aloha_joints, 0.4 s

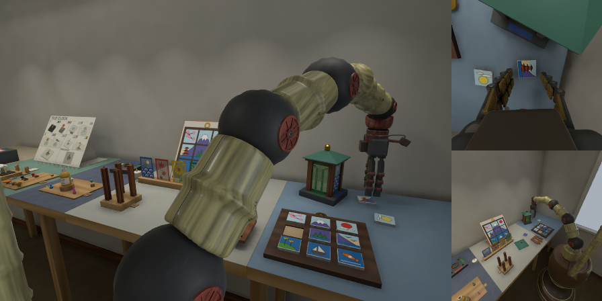R joints 31 43 20 41 0 75 -118, 709 -408 882, 1 -1 -100, 100 -5 1, 66. Torso joints 65. Base. Camera -169 -130 1210, 93 27 -24, 27 -96 -2
[0.541, 0.750, 0.350, 0.714, -0.003, 1.308, -2.059, 0.50, 0.065, 0.000, 0.000, 0.000]

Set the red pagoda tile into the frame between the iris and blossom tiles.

[0.542, 0.757, 0.353, 0.714, -0.003, 1.300, -2.069, 0.50, 0.065, 0.000, 0.000, 0.000]
